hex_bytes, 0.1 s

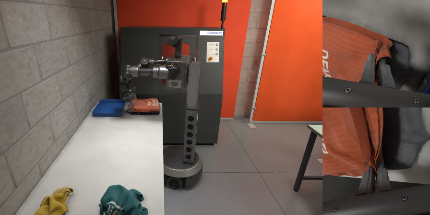R -283 838 2257, 40 92 0, -92 40 0, 7. L -283 839 2047, 40 92 0, -92 40 -1, 8. Base. Camera 934, 0 39 92, 100 -1 0

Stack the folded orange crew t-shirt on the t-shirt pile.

7FC819815800800800F47802819812800800800F31800800800
